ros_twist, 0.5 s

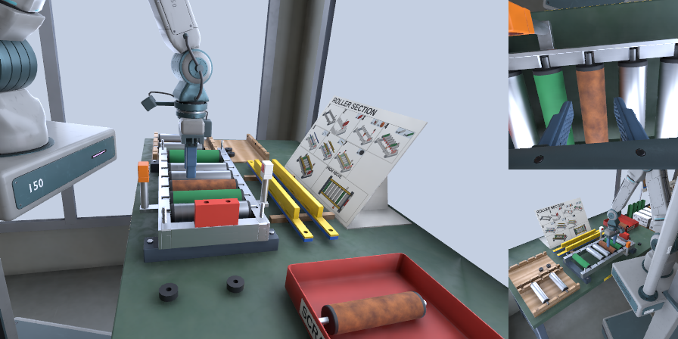R 400 118 109, 0 0 -100, -37 93 0, 49. Base. Camera 601 -544 367, -7 94 -34, 99 11 9

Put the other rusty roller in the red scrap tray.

twist: {linear: {x: 0.014, y: 0.006, z: -0.064}, angular: {x: 0.00, y: 0.00, z: 0.00}}
gripper: {position: 0.049}
cmd_vel: {linear: {x: 0.000, y: 0.000}, angular: {z: 0.000}}
